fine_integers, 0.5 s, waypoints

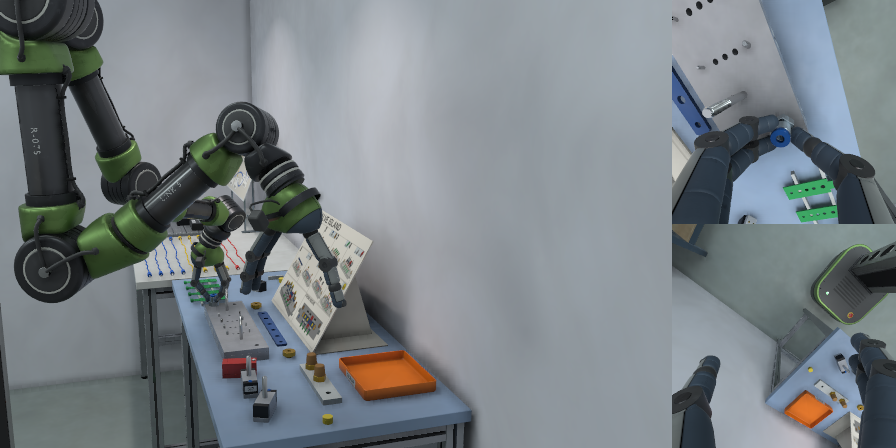R 401 -360 1147, 0 0 -100, -70 71 0, 126, tips 0 -75 146, 12 74 147, -12 74 147. L 392 561 859, 8 -4 -100, -89 45 -9, 10, tips 0 14 145, 12 -14 146, -12 -13 146. Base. Camera 175 -1329 1453, 28 94 -21, 96 -29 0
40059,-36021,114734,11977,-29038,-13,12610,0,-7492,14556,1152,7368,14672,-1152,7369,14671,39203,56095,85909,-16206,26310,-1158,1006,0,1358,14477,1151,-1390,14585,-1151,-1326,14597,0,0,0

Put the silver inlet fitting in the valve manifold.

40078,-36005,114733,11989,-29060,-9,12610,0,-7483,14560,1152,7362,14675,-1151,7362,14674,39353,56052,86014,-16570,26711,55,908,0,1470,14489,1151,-1494,14587,-1152,-1432,14598,5,-80,0
